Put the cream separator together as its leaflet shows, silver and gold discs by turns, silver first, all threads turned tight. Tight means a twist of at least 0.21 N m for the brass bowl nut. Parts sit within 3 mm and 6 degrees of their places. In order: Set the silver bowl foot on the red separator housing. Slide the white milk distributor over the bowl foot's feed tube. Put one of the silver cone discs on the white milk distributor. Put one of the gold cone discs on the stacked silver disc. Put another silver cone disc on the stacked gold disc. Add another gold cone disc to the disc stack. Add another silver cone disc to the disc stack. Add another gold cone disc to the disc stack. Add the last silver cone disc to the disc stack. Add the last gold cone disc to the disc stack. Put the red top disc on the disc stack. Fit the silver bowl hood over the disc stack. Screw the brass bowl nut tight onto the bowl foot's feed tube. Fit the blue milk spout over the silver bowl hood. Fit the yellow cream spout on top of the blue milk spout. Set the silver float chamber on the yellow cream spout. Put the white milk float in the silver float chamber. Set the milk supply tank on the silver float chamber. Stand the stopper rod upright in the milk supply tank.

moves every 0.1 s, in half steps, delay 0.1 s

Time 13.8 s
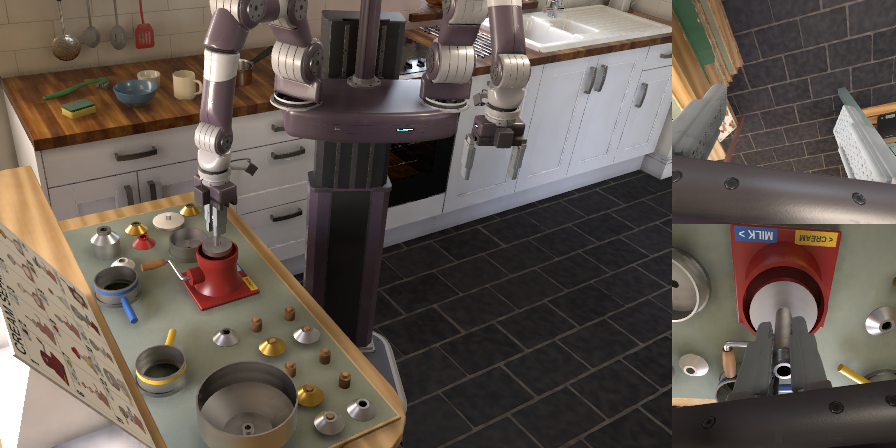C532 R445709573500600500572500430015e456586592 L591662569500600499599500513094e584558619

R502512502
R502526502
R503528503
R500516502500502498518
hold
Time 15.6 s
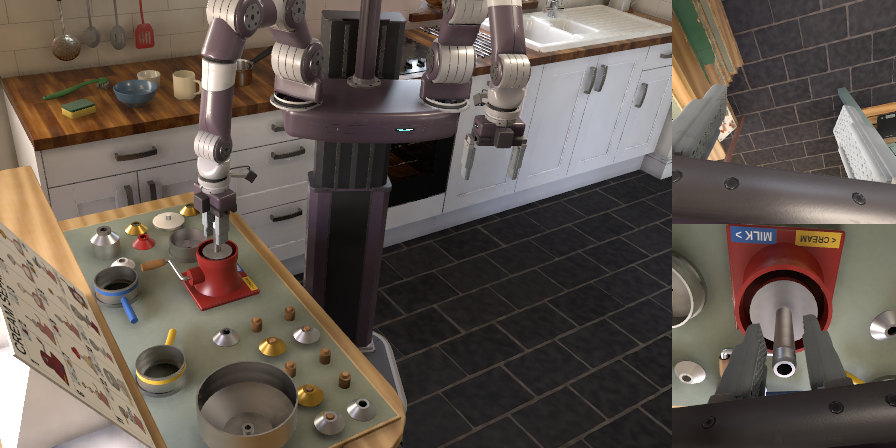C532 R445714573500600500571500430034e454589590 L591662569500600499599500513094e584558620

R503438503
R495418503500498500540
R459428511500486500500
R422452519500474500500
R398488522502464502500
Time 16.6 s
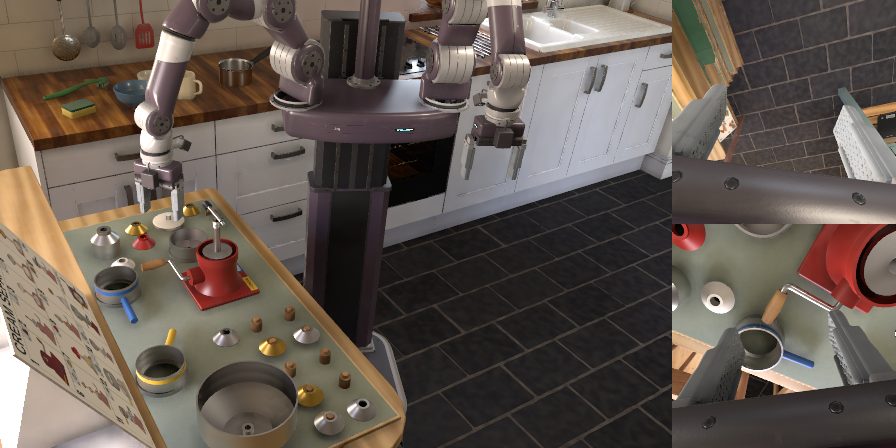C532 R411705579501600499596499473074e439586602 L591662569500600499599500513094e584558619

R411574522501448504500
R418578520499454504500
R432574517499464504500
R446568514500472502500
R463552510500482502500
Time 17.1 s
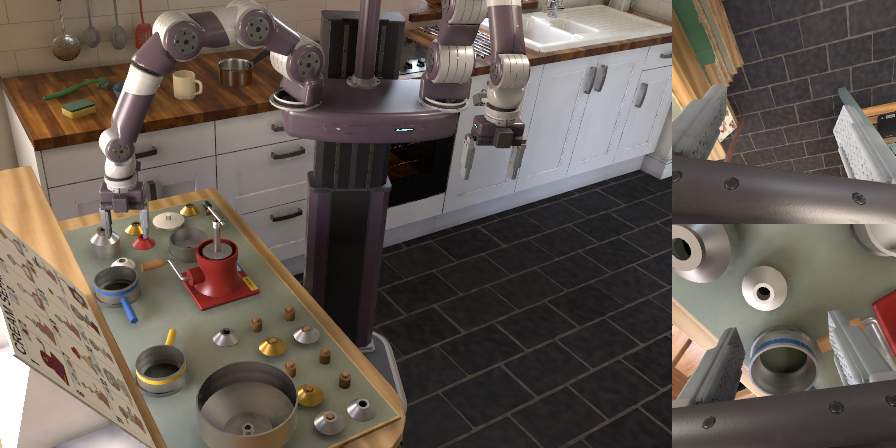C532 R389725584501600500599499514074e423607604 L591662569500600499599500513094e584558619

R477538509498490502500
R489520505
R497506503500498502500
hold
hold
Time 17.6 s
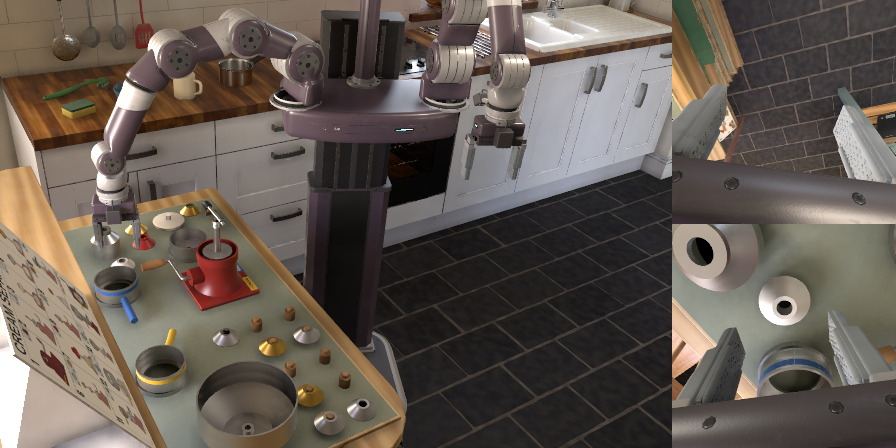C532 R385732585500600500598500521074e419617605 L591662569500600499599500513094e584558619

R503522505
R502546508498500502500
R502556508
R501552506
R503544503
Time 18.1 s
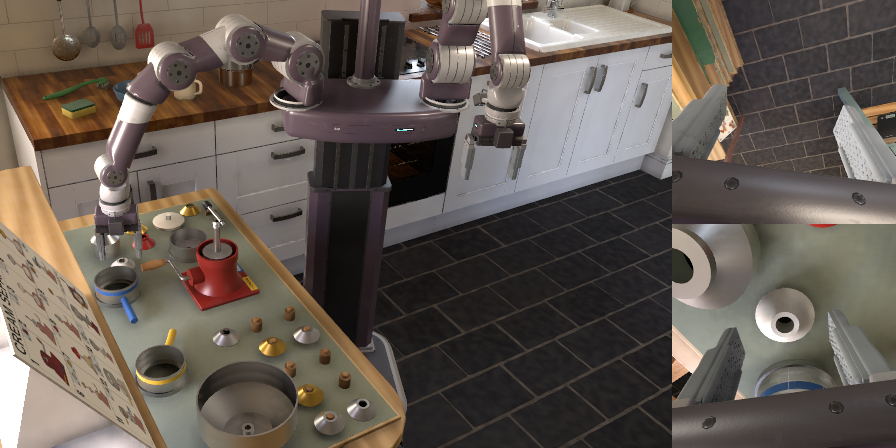C532 R385742586500600500598500521074e419624605 L591662569500600499599500513094e584558619

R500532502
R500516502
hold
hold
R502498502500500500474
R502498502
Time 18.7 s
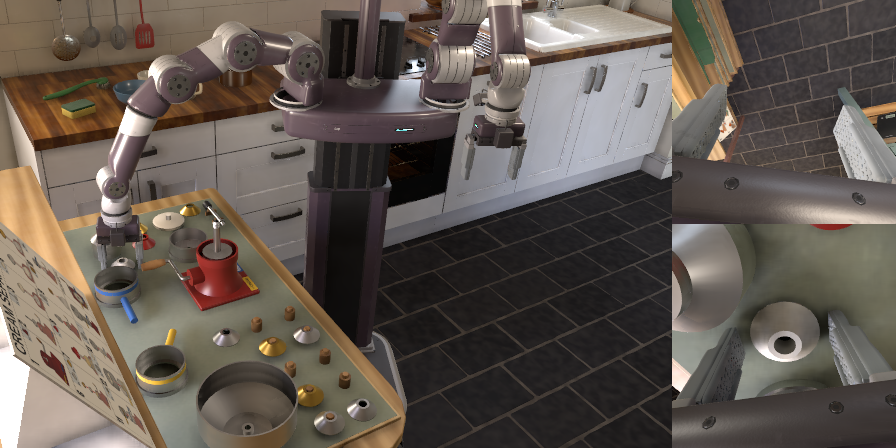C532 R385748586499600499598501521074e418632605 L591662569500600499599500513094e584558619

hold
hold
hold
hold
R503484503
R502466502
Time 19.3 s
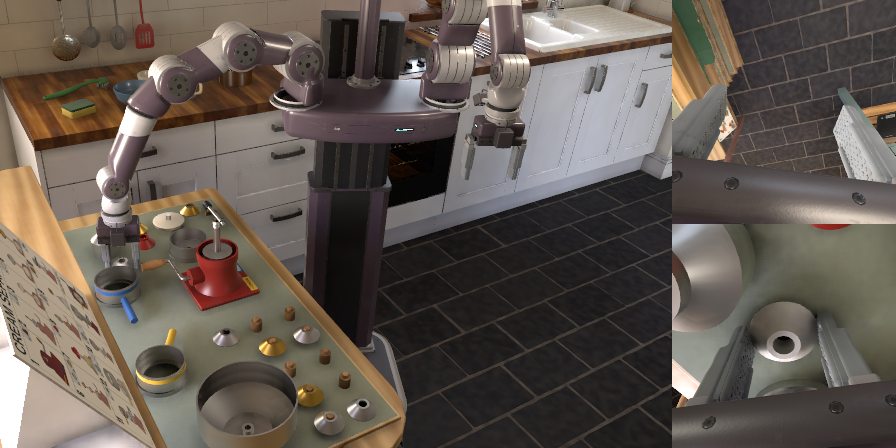C532 R385748586500600500598501521056e418632605 L591662569500600499599500513094e584558619

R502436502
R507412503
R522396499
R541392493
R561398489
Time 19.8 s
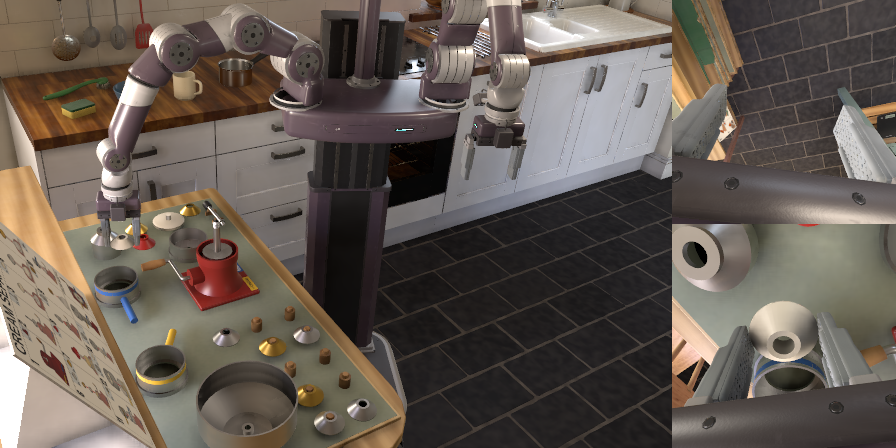C532 R388727585498600499598502521056e420614605 L591662569500600499599500513094e584558619

R575408488
R587418485
R597428483
R604440481
R608452479
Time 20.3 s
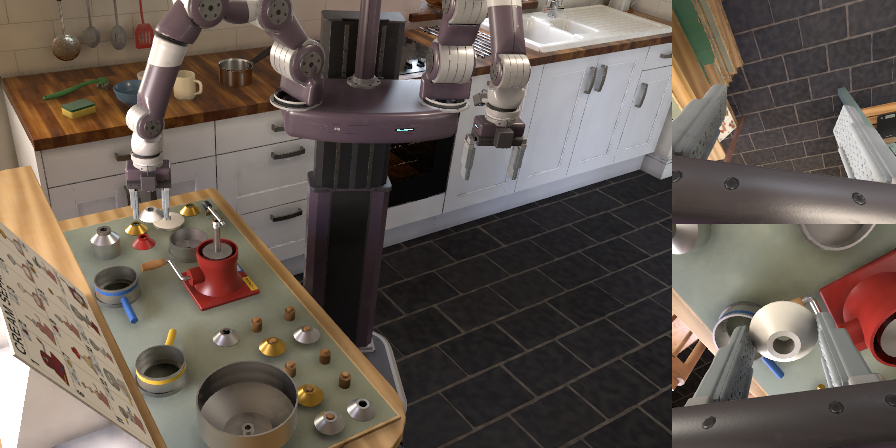C532 R409705581498600500598502521056e435589604 L591662569500600499599500513094e584558619

R614464477
R614476479499500496500
R604486481
R589494485
R567498487
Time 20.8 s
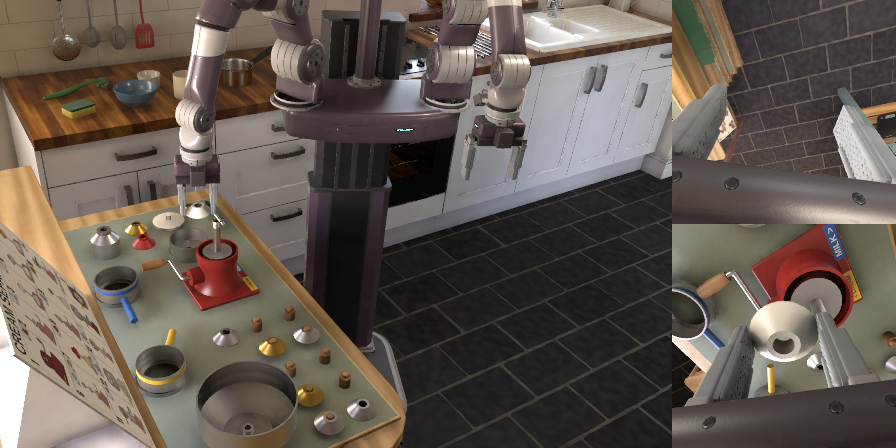C532 R437699575499600500598501521056e453578600 L591662569500600499599500513094e584558619

R547502492
R526500496
hold
hold
hold
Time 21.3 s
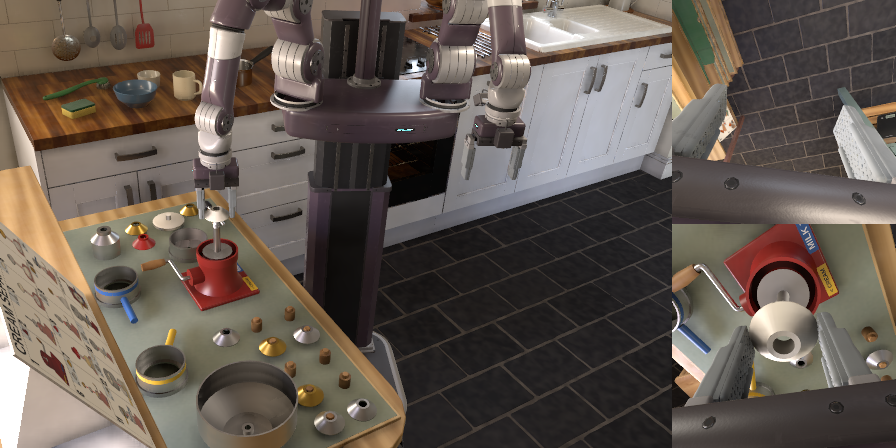C532 R445699573500600500598500521056e459577598 L591662569500600499599500513094e584558620

R500508500
R498516498
R498518500
R500516502
R500508502
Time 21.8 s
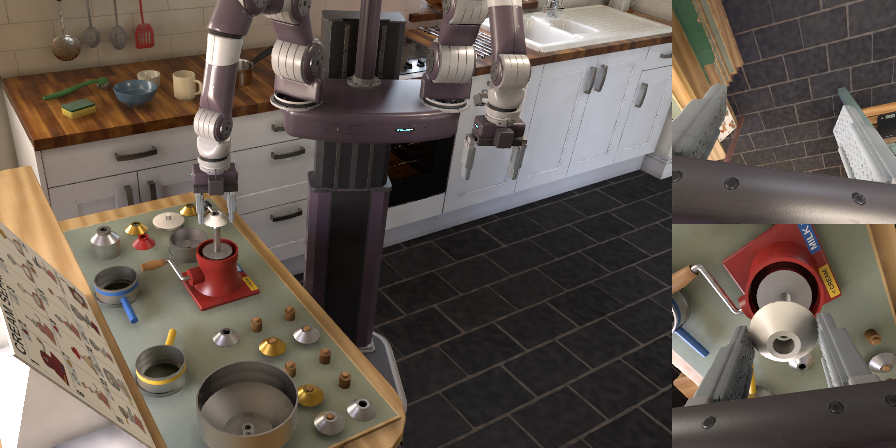C532 R445702573500600500598500521056e458580596 L591662569500600499599500513094e584558619

hold
hold
R502536502
R502572502
R500586500
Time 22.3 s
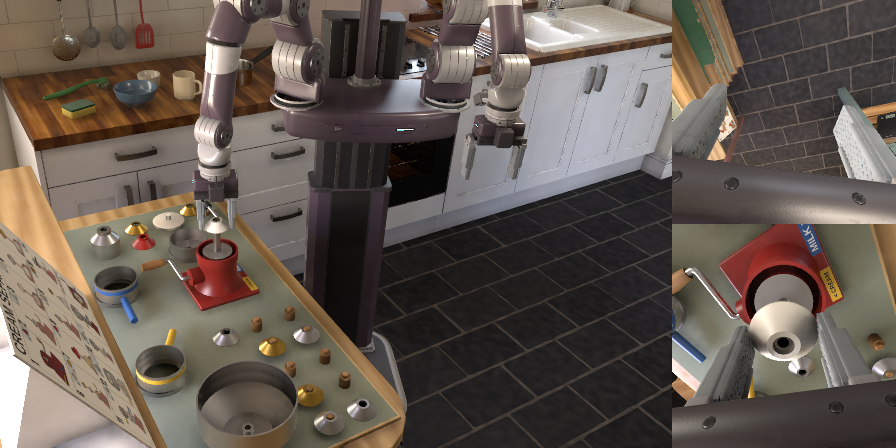C532 R445708573500600500598500521056e457583594 L592662569500600499599500513094e584558619

R500580500
R500552502
R500518502498500500510
R500500502500500500505
R500500502500500500500
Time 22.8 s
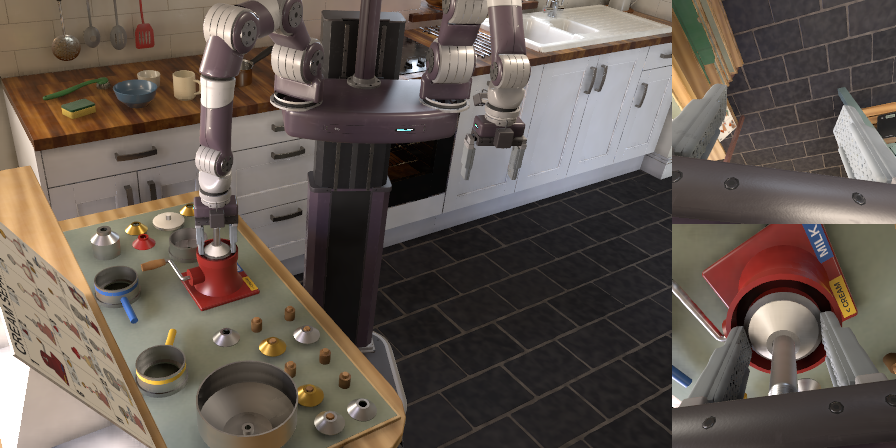C532 R445722573500600500598500521061e453597587 L591662569500600499599500513094e584558620

hold
R500498502
hold
hold
R501484504
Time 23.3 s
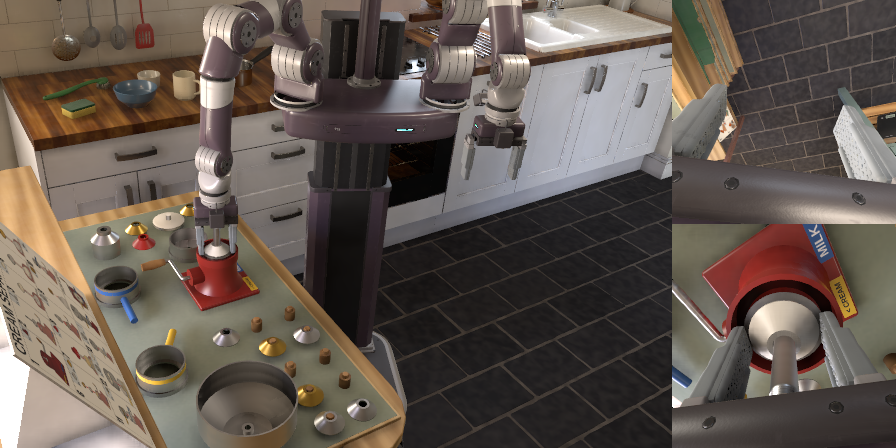C532 R445722573500600500598500521060e453597587 L591662569500600499599500513094e584558620

R501466504
R500432502
R502402500
R506384490500502500500
R511388473500504500511
